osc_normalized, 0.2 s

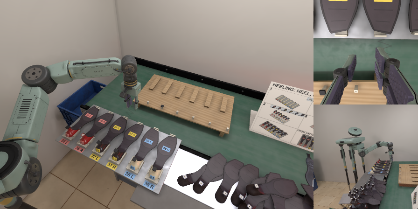R 757 64 145, -1 0 -100, -31 95 1, 32. Base. Camera 365 -450 783, 54 47 -70, 68 -73 3

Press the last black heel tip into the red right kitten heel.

[0.261, -0.123, -0.001, 0.003, -0.001, 0.014, 0.46, 0.000, 0.000, 0.000]
